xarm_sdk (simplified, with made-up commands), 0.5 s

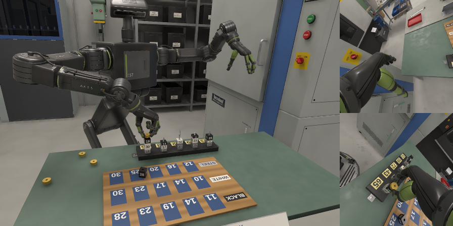R 399 -185 107, 0 -1 -100, 29 96 -1, 17, tips 13 31 123, 23 65 125, 6 62 124, -10 40 59, -21 40 54. L 501 329 336, 0 0 -100, -100 0 0, 96, tips 15 12 123, 21 -106 124, 4 -106 125, -13 -107 122, -28 -104 102. Base. Camera 994 -674 480, -65 68 -34, 71 70 3
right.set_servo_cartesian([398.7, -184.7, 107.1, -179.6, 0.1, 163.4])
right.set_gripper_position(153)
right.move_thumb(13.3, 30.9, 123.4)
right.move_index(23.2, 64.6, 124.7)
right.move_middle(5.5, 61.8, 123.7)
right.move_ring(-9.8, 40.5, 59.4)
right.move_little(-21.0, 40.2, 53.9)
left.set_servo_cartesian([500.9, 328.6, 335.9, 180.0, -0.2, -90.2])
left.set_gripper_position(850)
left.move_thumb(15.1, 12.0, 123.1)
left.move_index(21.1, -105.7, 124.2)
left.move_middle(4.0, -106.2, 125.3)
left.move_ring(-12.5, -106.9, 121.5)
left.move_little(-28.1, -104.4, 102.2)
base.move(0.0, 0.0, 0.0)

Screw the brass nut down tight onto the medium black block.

right.set_servo_cartesian([397.8, -183.3, 106.0, -180.2, 0.4, 123.6])
right.set_gripper_position(23)
right.move_thumb(18.7, 48.6, 118.5)
right.move_index(22.1, 56.1, 122.5)
right.move_middle(5.6, 55.6, 122.5)
right.move_ring(-9.7, 41.8, 56.7)
right.move_little(-21.2, 41.2, 51.5)
left.set_servo_cartesian([501.1, 328.6, 336.2, 180.0, -0.2, -90.2])
base.move(0.0, -0.1, 0.0)
